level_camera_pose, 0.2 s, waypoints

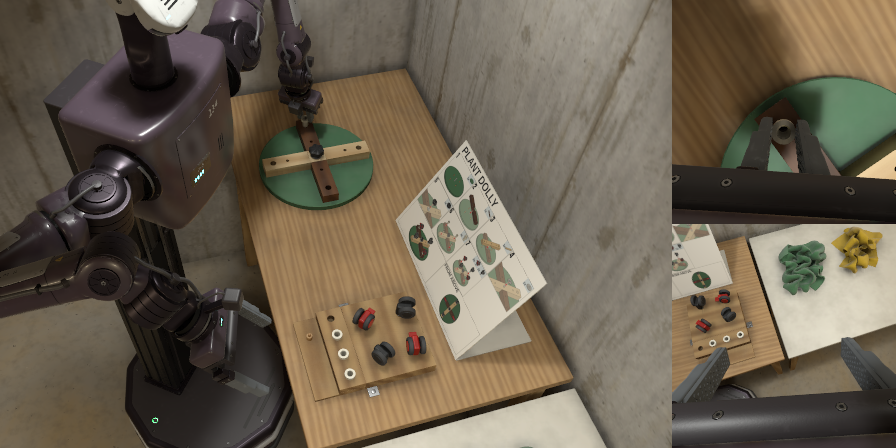R -86 948 486, 65 76 0, 4 -3 -100, 110. L -44 1309 1414, 12 95 29, 91 0 -41, 22. Base. Camera 1393, 3 79 62, 100 -3 0
R479737371565576500504497400110 L489827604512595529591500459022 B500500500

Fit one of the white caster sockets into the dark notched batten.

L489829604512595529591500459000
